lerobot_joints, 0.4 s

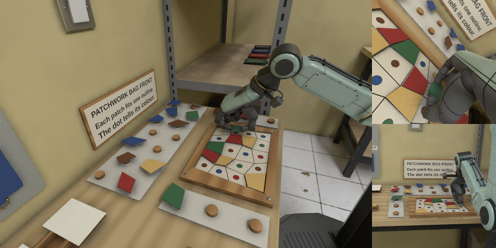R joints 19 -9 124 -10 -84 -3, 448 -156 6, -15 -13 -98, 92 -38 -9, 16, tips 23 31 130, 24 79 130, 8 54 76, -13 51 67. Torso joints 690. Base. Camera 606 403 384, 2 -85 -53, -100 1 -4
{"j1.pos": 19.2, "j2.pos": -8.9, "j3.pos": 124.4, "j4.pos": -9.7, "j5.pos": -83.8, "j6.pos": -2.5, "grip.pos": 14, "thumb_x.pos": 22.6, "thumb_y.pos": 31.4, "thumb_z.pos": 129.5, "index_x.pos": 23.6, "index_y.pos": 78.8, "index_z.pos": 130.0, "middle_x.pos": 8.0, "middle_y.pos": 54.2, "middle_z.pos": 75.7, "ring_x.pos": -13.4, "ring_y.pos": 51.3, "ring_z.pos": 66.9, "t1.pos": 689.5, "forward.pos": 0.0, "left.pos": 0.0, "turn_left.pos": 0.0}

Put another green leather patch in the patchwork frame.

{"j1.pos": 17.2, "j2.pos": -8.6, "j3.pos": 123.4, "j4.pos": -12.9, "j5.pos": -84.1, "j6.pos": 1.4, "grip.pos": 0, "thumb_x.pos": 23.4, "thumb_y.pos": 38.6, "thumb_z.pos": 126.0, "index_x.pos": 24.6, "index_y.pos": 71.9, "index_z.pos": 127.9, "middle_x.pos": 8.0, "middle_y.pos": 53.4, "middle_z.pos": 76.2, "ring_x.pos": -13.4, "ring_y.pos": 51.4, "ring_z.pos": 66.8, "t1.pos": 689.6, "forward.pos": 0.0, "left.pos": 0.0, "turn_left.pos": 0.0}
